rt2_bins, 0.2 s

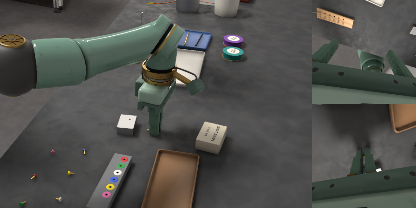R 628 -23 14, -2 -1 -100, -24 -97 2, 6. L 526 242 242, 0 0 -100, 0 -100 0, 110. Camera 679 -782 563, -6 84 -54, 100 9 3

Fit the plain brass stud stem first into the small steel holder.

0 128 128 134 128 128 128 245 128 128 128 128 128 128 0
